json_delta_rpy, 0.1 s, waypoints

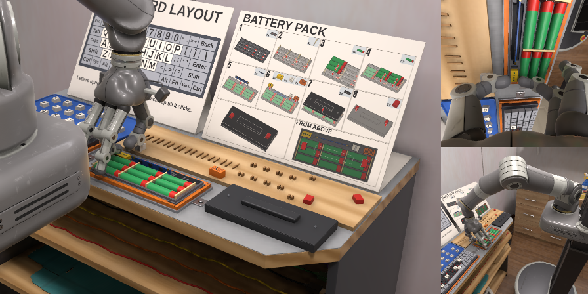R 552 235 32, -13 0 -99, -99 1 13, 13, tips 0 -20 158, 30 96 175, 0 17 160, -30 96 175. Base. Camera -289 -550 589, 76 49 -43, 55 -83 2

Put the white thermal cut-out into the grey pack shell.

{"arm": {"position": {"x": 4.2, "y": 2.8, "z": 15.0}, "rotation": {"roll": 0.0, "pitch": 0.0, "yaw": 7.0}, "thumb": {"thumb_x": 0.0, "thumb_y": -0.6, "thumb_z": 0.0}, "index": {"index_x": 0.0, "index_y": 16.0, "index_z": -9.0}, "middle": {"middle_x": 0.0, "middle_y": -0.4, "middle_z": 0.4}, "ring": {"ring_x": 0.0, "ring_y": 17.0, "ring_z": -9.0}}, "base": {"forward": 0.5, "left": 0.0, "turn_left": 0.0}}
